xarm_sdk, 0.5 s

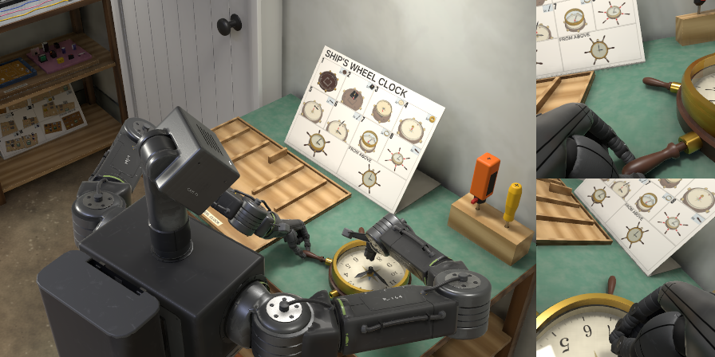R 554 -99 863, -6 20 -98, 95 31 1, 0, tips 14 41 103, 20 45 105, 5 36 102, -9 37 47, -18 35 42. L 515 53 815, 6 -49 -87, -99 -13 0, 4, tips 14 -28 104, 13 -50 105, 6 -37 56, -9 -35 50, -18 -34 45. Base. Camera -530 -652 2054, 61 48 -63, 61 -79 -1
right.set_servo_cartesian([553.7, -99.2, 862.8, 179.5, -11.9, 108.0])
right.set_gripper_position(0)
right.move_thumb(14.0, 40.7, 103.2)
right.move_index(19.5, 45.4, 105.1)
right.move_middle(4.8, 36.4, 102.0)
right.move_ring(-8.7, 36.7, 47.2)
right.move_little(-18.2, 35.1, 42.2)
left.set_servo_cartesian([515.4, 53.3, 815.3, -179.9, -29.4, -82.5])
left.set_gripper_position(38)
left.move_thumb(13.6, -27.5, 104.3)
left.move_index(13.1, -50.3, 105.3)
left.move_middle(5.8, -37.2, 56.1)
left.move_ring(-8.7, -34.5, 50.0)
left.move_little(-18.1, -34.0, 45.3)
base.move(0.0, 0.0, 0.0)

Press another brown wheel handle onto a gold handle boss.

right.set_servo_cartesian([553.2, -98.8, 854.2, 180.0, -11.9, 108.0])
right.set_gripper_position(4)
right.move_thumb(13.9, 53.2, 97.8)
right.move_index(18.4, 38.4, 102.4)
right.move_middle(4.4, 35.0, 101.5)
right.move_ring(-8.8, 36.8, 47.1)
right.move_little(-17.9, 35.2, 42.0)
left.set_servo_cartesian([514.3, 41.5, 816.2, -180.0, -28.1, -80.9])
left.set_gripper_position(0)
left.move_thumb(17.7, -56.2, 90.2)
left.move_index(19.1, -21.3, 90.4)
left.move_middle(5.8, -37.1, 53.9)
left.move_ring(-8.7, -36.2, 47.0)
left.move_little(-18.1, -35.0, 43.2)
